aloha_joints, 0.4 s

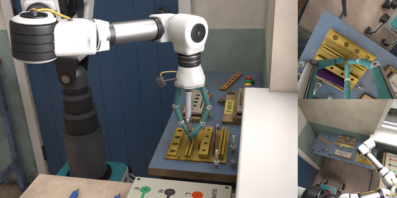R joints 97 70 -99 121 86 -84 -41, 510 -344 33, 0 0 -100, -5 100 0, 6, tips 0 -16 199, 5 3 199, -6 3 199. Torso joints 281. Base. Camera 668 -1287 569, -25 88 -41, 97 25 -7
[1.695, 1.223, -1.724, 2.118, 1.504, -1.462, -0.718, 0.03, 0.000, -0.016, 0.199, 0.005, 0.003, 0.199, -0.006, 0.003, 0.199, 0.281, 0.000, 0.000, 0.000]

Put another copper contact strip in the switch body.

[1.733, 1.211, -1.690, 2.143, 1.551, -1.515, -0.685, 0.03, 0.000, -0.015, 0.199, -0.007, 0.002, 0.195, 0.005, 0.002, 0.195, 0.281, 0.000, 0.000, 0.000]
